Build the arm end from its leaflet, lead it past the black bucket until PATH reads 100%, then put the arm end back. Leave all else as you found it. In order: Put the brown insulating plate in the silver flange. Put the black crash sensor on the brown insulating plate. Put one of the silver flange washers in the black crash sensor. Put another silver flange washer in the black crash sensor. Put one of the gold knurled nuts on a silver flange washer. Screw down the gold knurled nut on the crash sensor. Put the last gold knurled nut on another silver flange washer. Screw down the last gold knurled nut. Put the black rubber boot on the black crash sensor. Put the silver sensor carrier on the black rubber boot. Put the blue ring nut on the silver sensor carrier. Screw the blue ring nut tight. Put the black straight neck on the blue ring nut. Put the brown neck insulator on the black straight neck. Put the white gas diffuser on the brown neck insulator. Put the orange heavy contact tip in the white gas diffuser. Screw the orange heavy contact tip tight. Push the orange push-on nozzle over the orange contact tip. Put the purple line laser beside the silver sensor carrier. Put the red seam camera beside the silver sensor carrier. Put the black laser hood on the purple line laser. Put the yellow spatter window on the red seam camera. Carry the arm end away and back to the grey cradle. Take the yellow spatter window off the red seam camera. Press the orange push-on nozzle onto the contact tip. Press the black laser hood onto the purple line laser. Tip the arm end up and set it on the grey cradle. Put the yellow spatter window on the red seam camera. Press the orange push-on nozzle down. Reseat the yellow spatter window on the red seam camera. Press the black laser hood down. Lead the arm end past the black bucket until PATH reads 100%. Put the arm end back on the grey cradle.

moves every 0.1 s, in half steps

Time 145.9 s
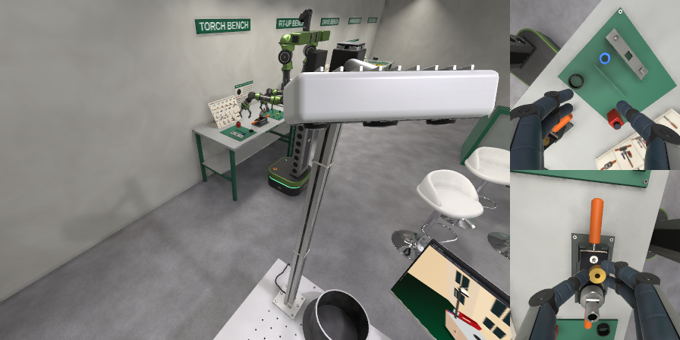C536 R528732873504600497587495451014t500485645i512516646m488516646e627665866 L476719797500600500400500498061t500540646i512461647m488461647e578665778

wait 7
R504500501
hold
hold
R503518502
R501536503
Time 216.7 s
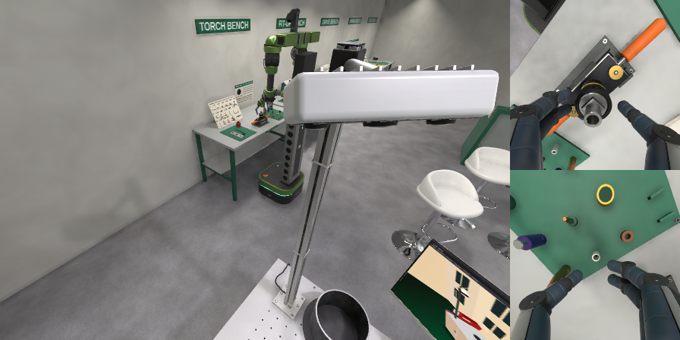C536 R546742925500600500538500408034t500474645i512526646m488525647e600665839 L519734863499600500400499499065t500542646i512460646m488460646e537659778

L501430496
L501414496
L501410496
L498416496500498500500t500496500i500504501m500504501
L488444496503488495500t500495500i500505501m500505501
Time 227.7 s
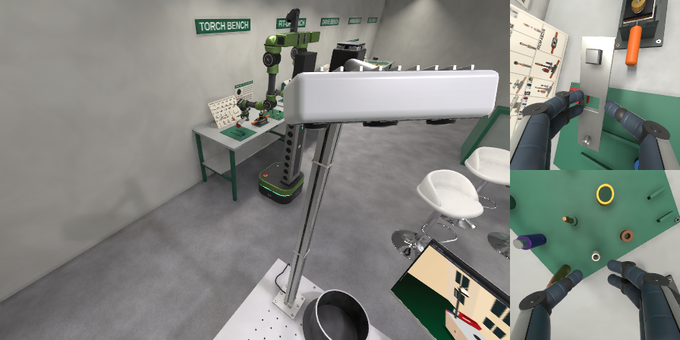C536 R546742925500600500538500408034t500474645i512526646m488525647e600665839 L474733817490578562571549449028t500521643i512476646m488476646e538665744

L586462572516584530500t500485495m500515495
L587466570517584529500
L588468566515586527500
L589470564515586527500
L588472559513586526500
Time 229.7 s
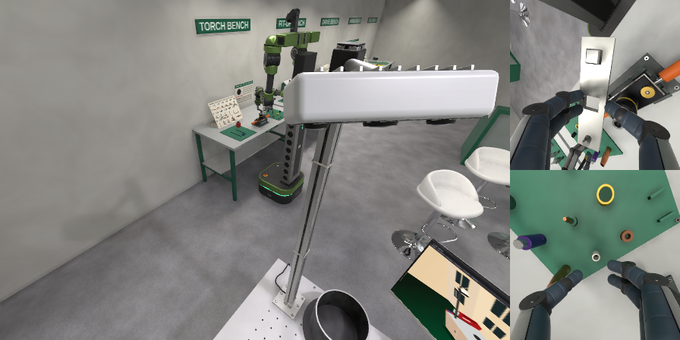C536 R546742925500600500538500408034t500474645i512526646m488525647e600665839 L527720852550586504414549512028t500521643i512476646m488476646e533664763

L506492526498586530500
L501492527498582530500
L498492523496568527500
L496492519498552520500
L498494510498534513500
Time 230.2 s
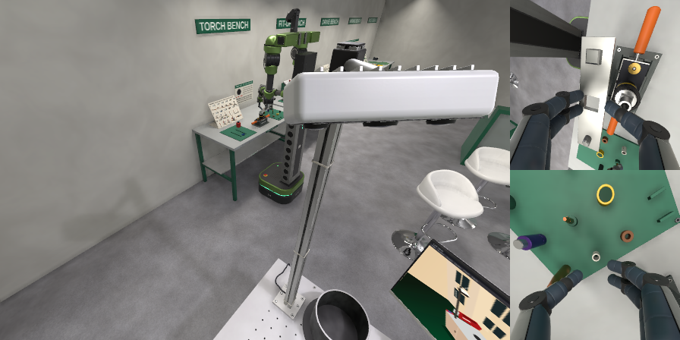C536 R546742925500600500538500408034t500474645i512526646m488525647e600665839 L527720856530594482423535553028t500521643i512476646m488476646e534662771

L500494507500520507500
L499496502501512506500
L500496500501506503500
hold
hold
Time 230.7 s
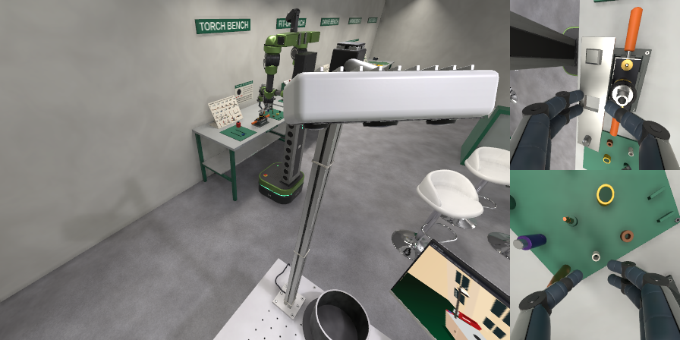C536 R546742925500600500538500408034t500474645i512526646m488525647e600665839 L526719857524595479427532560028t500521643i512476646m488476646e534661772

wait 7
L499498494
hold
hold
hold
hold
L484500509
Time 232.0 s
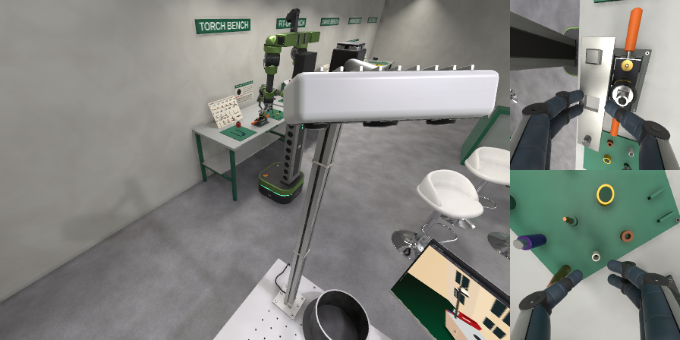C536 R546742925500600500538500408034t500474645i512526646m488525647e600665839 L526719857524595479427532560028t500521643i512476646m488476646e534661772

L469504520498498499500
L457508531
L452512535498496499500
L462518527
L474524516
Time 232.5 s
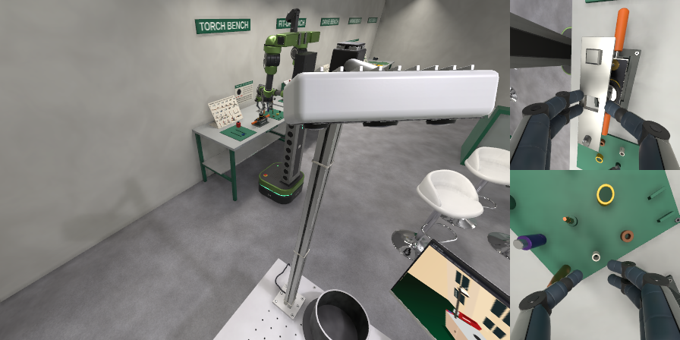C536 R546742925500600500538500408034t500474645i512526646m488525647e600665839 L519721862525594478426533559028t500521643i512476646m488476646e531659778

L488530506
L494532501
L499530497
L499526497
L501522496t500487496i500517494m500516495
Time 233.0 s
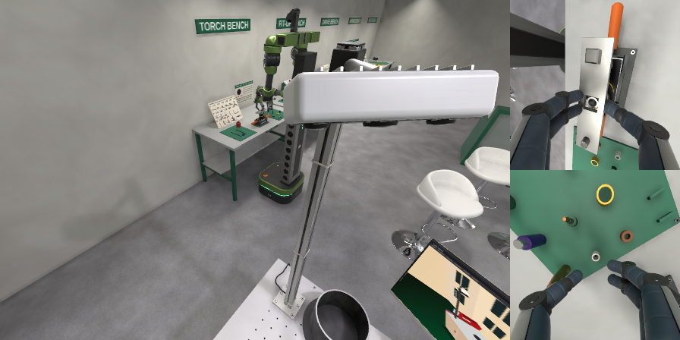C536 R546742925500600500539500408034t500474645i512526646m488525647e600665839 L518726864525594479426533559028t500520642i512475647m488474646e531658780

L502524497
hold
L499506497
hold
hold
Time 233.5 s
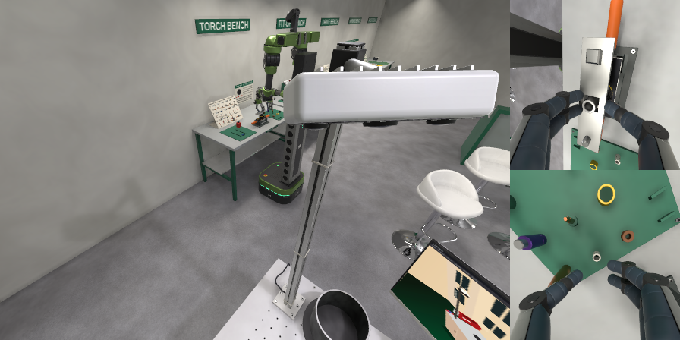C536 R546742925500600500538500408034t500474645i512526646m488525647e600665839 L518729864525594478426533559028t500521643i512476647m488475646e531658780

hold
hold
hold
hold
L499504497
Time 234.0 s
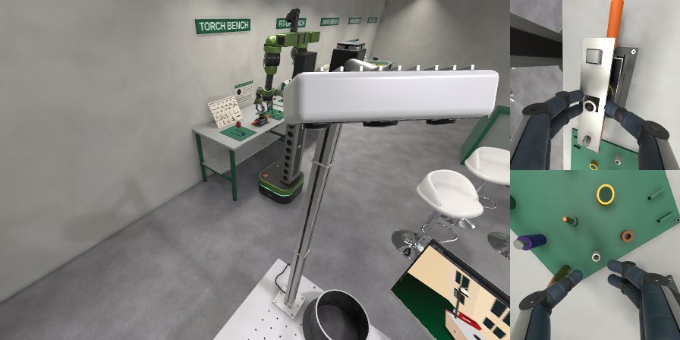C536 R546742925500600500538500408034t500474645i512526646m488525647e600665839 L518729864525594478426533559028t500521643i512476647m488476646e531658780

L499510497
L501510498
hold
hold
hold
hold
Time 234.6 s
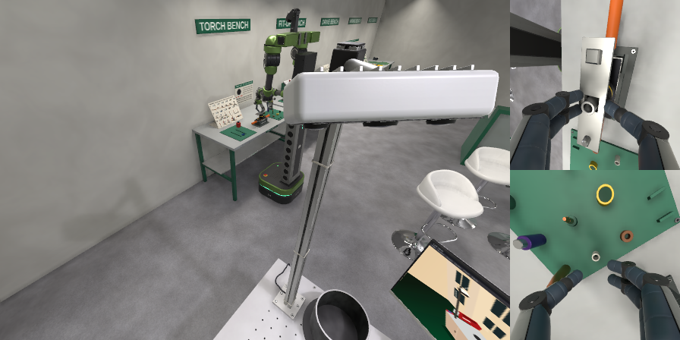C536 R546742925500600500539500408034t500474645i512526646m488525647e600665839 L518730864525595479426533559028t500521643i512475647m488475646e531658781

L501504496t500493498i500509497m500508498
L501502496t500501500i500501500m500501500
Lt500502500i500499500m500499500
Lt500504501i500497500m500497500
Lt500505501i500496500m500496500
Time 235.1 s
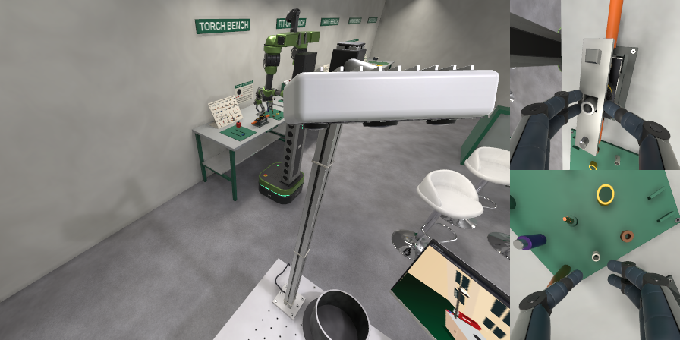C536 R546742925500600500538500408034t500474645i512526646m488525647e600665839 L518730864525594479426533559030t500521643i512473647m488473647e531658781

Lt500511502i500492500m500492500
Lt500516503i500492500m500493500
Lt500519503
Lt500512502
Lt500503500
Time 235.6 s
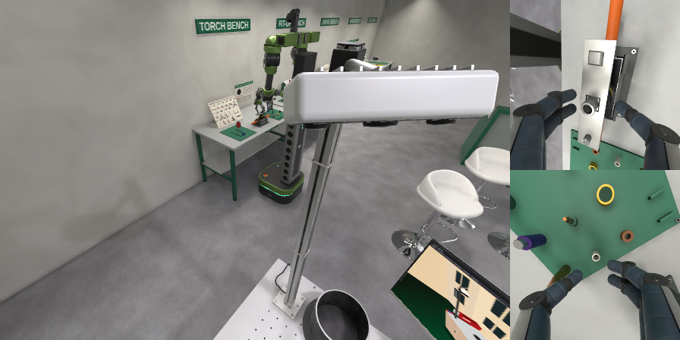C536 R546742925500600500538500408034t500474645i512526646m488525647e600665839 L518731864525594478426533559056t500539646i512465647m488466647e531658781

L501498498t500498500m500499500
L501496498
hold
hold
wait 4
L496468488
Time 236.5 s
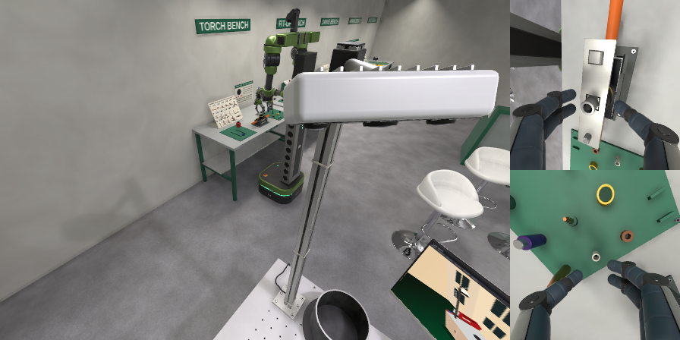C536 R546742925500600500538500408034t500474645i512526646m488525647e600665839 L518730864525594478426533559054t500536646i512465647m488465647e531658781

L488444475t500496500i500504500m500503500
L468442441503496502500t500494499i500505499m500505499
L448464406505492506500t500497500i500503500m500503500
L434494381506488509500t500492498i500506499m500506499
L428516369508486510500t500501500i500500501m500500501
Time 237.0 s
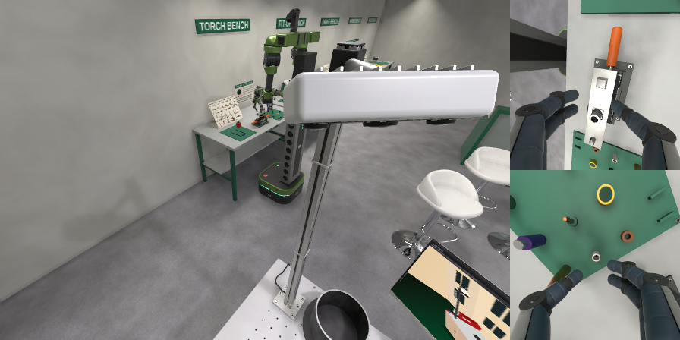C536 R546742925500600500538500408034t500474645i512526646m488525647e600665839 L511723853523595482423530557045t500531645i512469646m488469646e531662769

L425532365508484513500i500499500
L427538367508484513500
L427542367508484513500m500499500
L426544368508486513500
L426544368507486515500
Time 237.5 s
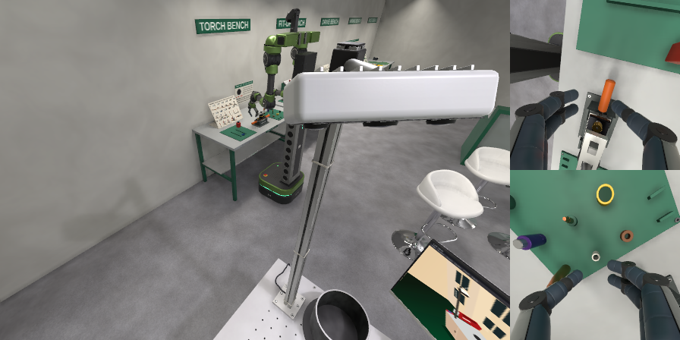C536 R546742925500600500538500408034t500474645i512526646m488525647e600665839 L497730829518598489416521550047t500533645i512468647m488469647e536665747

L428544369507486515500
L429544368507484515500
L429544368507484515500
L429546368506484516500
L429548371506484516500
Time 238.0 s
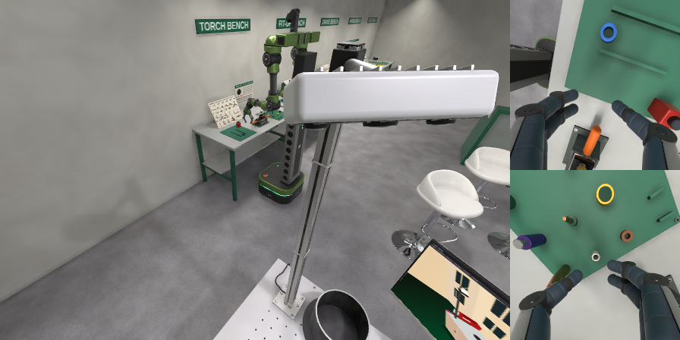C536 R546742925500600500538500408034t500474645i512526646m488525647e600665839 L482738804510599495410511542047t500533645i512468646m488469647e546664733

L432556377506484516500
L438560386506486516500
L452560411505488513500
L467556436
L480544462
